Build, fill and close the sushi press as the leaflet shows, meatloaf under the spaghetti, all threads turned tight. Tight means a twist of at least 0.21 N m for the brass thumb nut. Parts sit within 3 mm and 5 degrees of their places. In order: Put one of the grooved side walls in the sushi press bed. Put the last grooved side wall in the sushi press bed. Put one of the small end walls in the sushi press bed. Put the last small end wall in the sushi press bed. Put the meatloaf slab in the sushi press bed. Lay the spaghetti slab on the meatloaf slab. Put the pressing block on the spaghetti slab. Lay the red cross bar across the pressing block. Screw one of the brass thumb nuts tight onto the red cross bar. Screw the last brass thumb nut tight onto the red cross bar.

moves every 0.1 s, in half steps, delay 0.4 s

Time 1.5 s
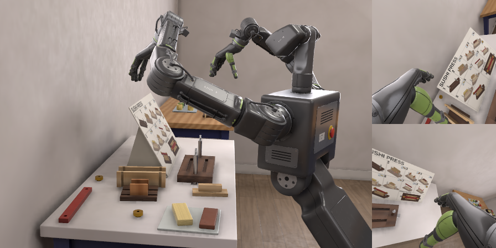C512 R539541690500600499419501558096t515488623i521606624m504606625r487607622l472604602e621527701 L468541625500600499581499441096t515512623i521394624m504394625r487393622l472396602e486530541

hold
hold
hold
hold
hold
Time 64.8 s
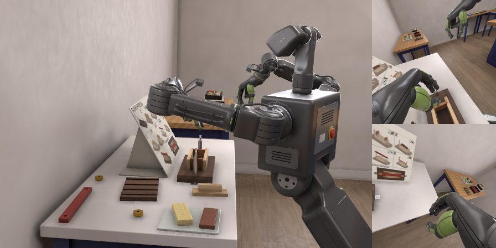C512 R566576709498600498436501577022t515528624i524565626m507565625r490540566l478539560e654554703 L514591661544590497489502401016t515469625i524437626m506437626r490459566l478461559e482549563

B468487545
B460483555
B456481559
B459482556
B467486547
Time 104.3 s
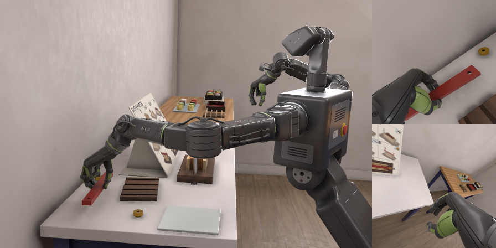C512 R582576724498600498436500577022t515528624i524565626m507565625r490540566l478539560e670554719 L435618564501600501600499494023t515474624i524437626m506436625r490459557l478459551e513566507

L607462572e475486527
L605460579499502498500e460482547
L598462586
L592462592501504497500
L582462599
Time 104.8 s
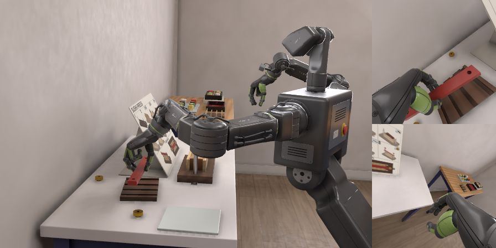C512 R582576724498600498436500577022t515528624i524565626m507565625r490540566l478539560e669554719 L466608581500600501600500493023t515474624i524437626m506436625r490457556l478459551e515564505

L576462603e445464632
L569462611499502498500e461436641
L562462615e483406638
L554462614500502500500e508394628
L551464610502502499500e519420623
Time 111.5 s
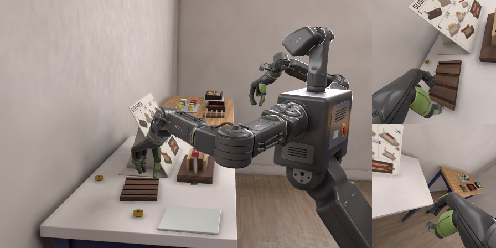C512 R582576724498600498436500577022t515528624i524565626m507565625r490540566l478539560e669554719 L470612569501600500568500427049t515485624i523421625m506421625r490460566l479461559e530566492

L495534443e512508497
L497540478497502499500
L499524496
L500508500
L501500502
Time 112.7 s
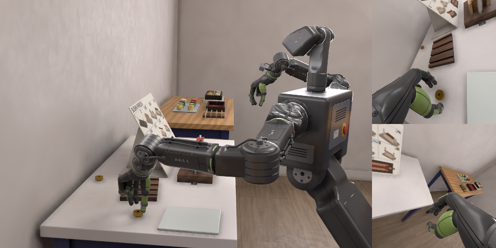C512 R582576724498600498436500577022t515528624i524565626m507565625r490540566l478539560e669554719 L467624537501600499551499414049t515485624i523421625m506421625r490460566l479461559e544573485

hold
L500508500t500495500i500505500m500505500
L499518498502502499500
L499522498t500495500m500505500
L499520498t500496500i500504500m500505500
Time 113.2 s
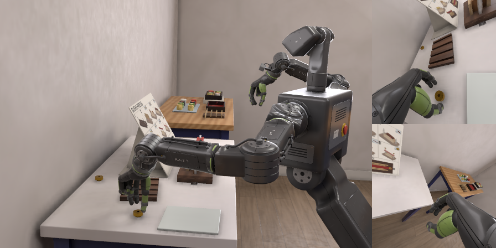C512 R582576724498600498436500577022t515528624i524565626m507565625r490540566l478539560e669554719 L467624538501600499551499414049t515485624i523421625m506421625r490460566l479461559e544573485

L501514502t500496500i500504500m500505500
L501504502t500496500i500504500m500505500
Lt500496500i500504500m500505500
Lt500495500i500504500m500505500
Lt500495500i500504500m500505500
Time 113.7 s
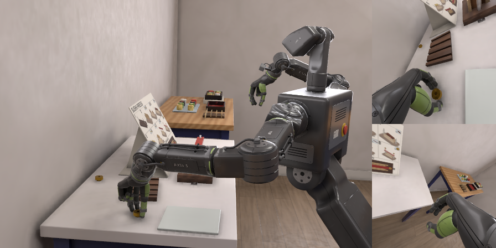C512 R582576724498600498436500577022t515528624i524565626m507565625r490540566l478539560e669554719 L467629537502600500551499414036t515479625i523428625m506428625r490460566l479461559e544573485

Lt499500500i500504500m500501500
Li500504500
Lt500496499i500499500m500502499
Lt501490498i500500499m500504499r500500499l500500499
Lt501488497i500502499m500505498r500500497l500500497
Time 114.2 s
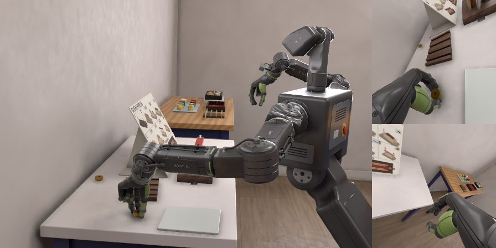C512 R582576724498600498436500577022t515528624i524565626m507565625r490540566l478539560e669554719 L467629538501600500551499414026t515474625i523434625m506434626r490460566l479461559e544573485

L499494503t501492498
L501474509500498500500t500492498m500506498r500500497
L503452525500494500500i499504499r500500497l501499498
L506446566500478500500l501499498e494498502
L511450604500460500500t500491498m500506498r500500497l500499498
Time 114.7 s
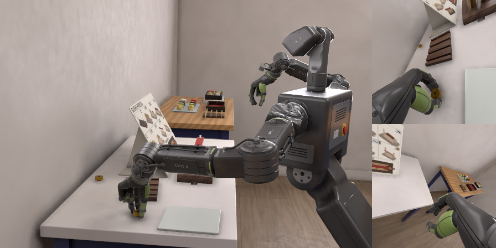C512 R582576724498600498436500577022t515528624i524565626m507565625r490540566l478539560e669554719 L467629538501600500551499414024t516473624i524434625m506434626r490460564l479460557e544573485

L512454613500450500500t500489498i499504499l500500498
L513460607500446500500t500488497i499505499m500507497r500499497l500500498
L517462600502444499500l500499498
L525462600502442499500l500499498
L533462598502440499500m500507498r499499499
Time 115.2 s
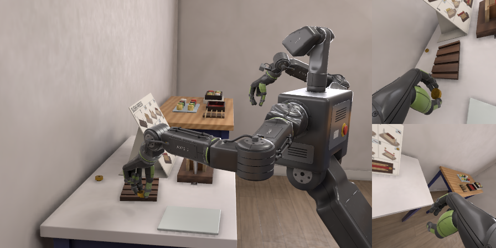C512 R582576724498600498436500577022t515528624i524565626m507565625r490540566l478539560e669554719 L469618554501600500568499426024t516473624i523434625m506435626r490460560l479459554e541571486

L545460600503436501500
L557458601503432501500e392442615
L571458600500430500500r500499499e394428646
L580458596499428498500e409422671
L586460594501430497500e441408683
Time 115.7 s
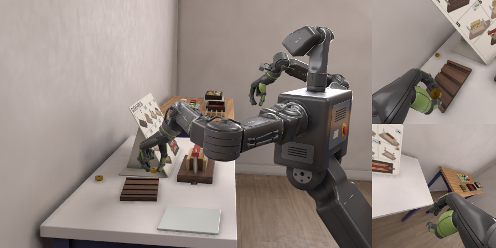C512 R582576724498600498436500577022t515528624i524565626m507565625r490540566l478539560e669554719 L476608581501600500596499471023t516473624i523434625m506435625r490459557l478459551e523564497

L591460590501432497500e480386683
L585462578499446498500e515388657
L574470566501464497500e535408626
L548500542501480497500e531438581
L521526517e518472544
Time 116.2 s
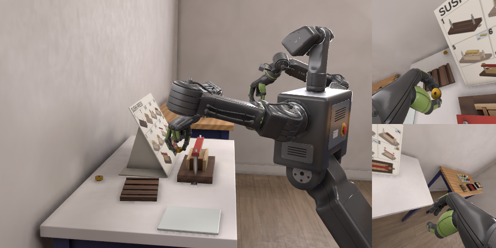C512 R582576724498600498436501577022t515528624i524565626m507565625r490540566l478539560e669554719 L497597607500600502594500534023t516473624i523434625m506435626r490458556l478459551e499544537

L504524502e507492517
L501508497e502498503
Le500498500
L502498499502500499500
L502498499
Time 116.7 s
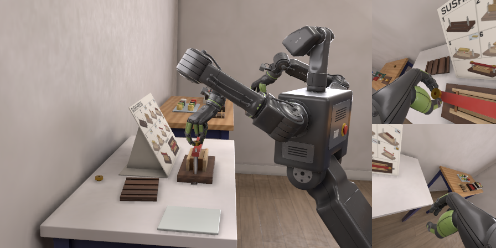C512 R582576724498600498436500577022t515528624i524565626m507565625r490540566l478539560e669554719 L511597620499600500584500555023t516473624i523434625m506435626r490458556l478459551e506524566

hold
hold
L498498494
L500498493
hold
hold
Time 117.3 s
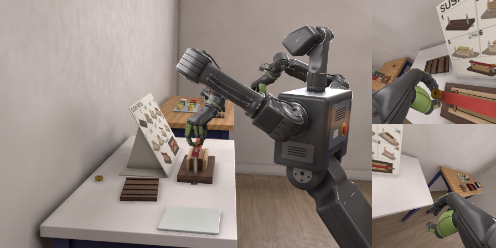C512 R582576724498600498436501577022t515528624i524565626m507565625r490540566l478539560e669554719 L511597620500600501584499555023t516473624i523434625m506435626r490458556l478459551e506523567

L499498496
L500498493
L499500488497500499500
hold
L501502494
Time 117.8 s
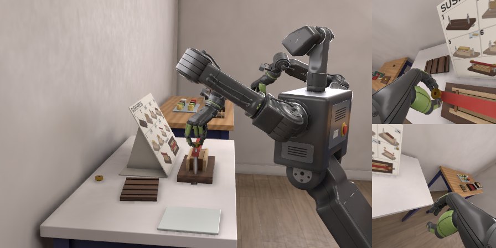C512 R582576724498600498436500577022t515528624i524565626m507565625r490540566l478539560e669554719 L511597619500600501584499555023t516473624i523434625m506435626r490458556l478459551e506524566

L501504497
L501508497
L501508497
L501506497
L501504497
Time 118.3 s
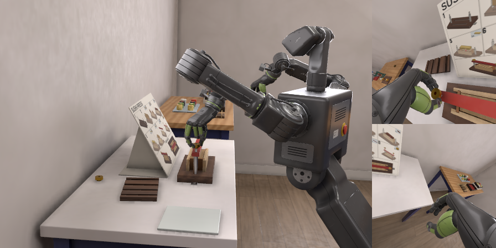C512 R582576724498600498436500577022t515528624i524565626m507565625r490540566l478539560e669554719 L510598618500600500584500555023t516473624i523434625m506435626r490458556l478459551e505524565

hold
hold
hold
L501498497501546502500t500486497i500506499m499508497r500499500
L501500497501594502500t500480494i499509497m499511495e495506429
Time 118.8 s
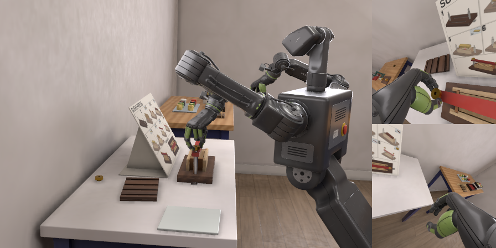C512 R582576724498600498436501577022t515528624i524565626m507565625r490540566l478539560e669554719 L510600618500600500584500555023t516473624i523434625m506435626r490458556l478459551e505525566

L502500496503612501500t501479493i499509497
L502498496501612502500t500478493i499509497m500512495e497530383
L501498497501610502500
L501498497501606502500e513556377
L501498497501600502500
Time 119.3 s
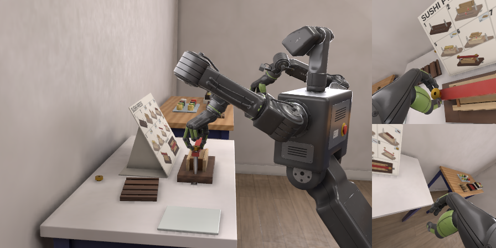C512 R582576724498600498436501577022t515528624i524565626m507565625r490540566l478539560e669554719 L510600618500600500599500513022t516472624i524435625m505436625r490457556l478459551e504526559

L501498497499592503500
L501498497501586502500e521542435
L501498497501578502500
R502498499 L499498498501576502500
L500498500500564500500
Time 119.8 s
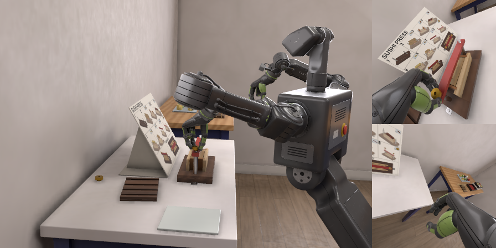C512 R582576724498600498436500577022t515528624i524565626m507565625r490540566l478539560e669554719 L510600618500600500565500424021t516472624i524435625m505436625r490457556l478459551e505538528

L500498500500534500500
L500498500501510502500
hold
hold
L501498502t499487497i499506499m500507498
